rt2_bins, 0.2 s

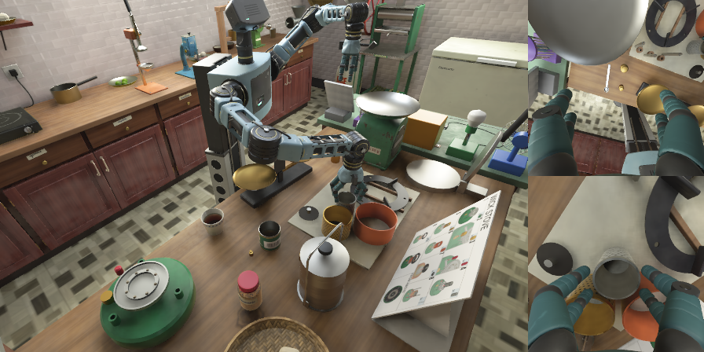R 541 -220 106, 0 0 -100, 90 43 0, 67, tips 18 -42 131, 19 41 131, -19 42 131, -19 -42 131. L 435 184 418, 0 0 -100, 0 -100 0, 112, tips 19 66 131, 19 -66 131, -19 -66 131, -19 66 131. Base. Camera 599 -1045 815, -34 71 -61, 92 39 -5

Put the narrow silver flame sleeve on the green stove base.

0 128 128 120 128 128 128 101 128 128 128 128 128 128 128 128 128 128 128 128 128 128 128 128 128 128 0 128 128 128 128 128 128 128 128 128 128 128 128 128 128 128
